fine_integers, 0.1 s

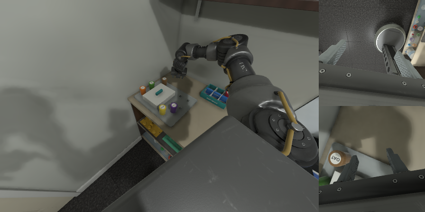R 643 -587 121, 39 -38 -84, -70 -72 0, 64. L 305 391 368, 0 0 -100, 0 -100 0, 110. Base. Head -34 50. Camera 114 -44 633, 53 -36 -77, -56 -83 0
64301,-58665,12108,26201,-10578,7644,6386,30527,39089,36829,-31407,3,6,11000,0,0,0,-5982,8717

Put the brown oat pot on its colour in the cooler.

69498,-54762,11871,26597,-9684,8021,6386,30526,39105,36818,-31415,3,9,11000,1,0,2,-5975,8716
